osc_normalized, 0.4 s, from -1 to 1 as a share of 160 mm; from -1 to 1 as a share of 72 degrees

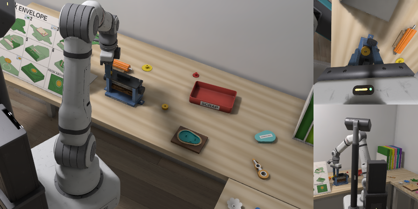R 405 282 119, 0 0 -100, 72 69 0, 35. Base. Camera -347 -748 1205, 50 50 -70, 74 -67 6

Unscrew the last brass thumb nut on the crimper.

[-0.001, 0.000, -0.014, 0.000, 0.000, 0.000, 0.36, 0.000, 0.000, 0.000]
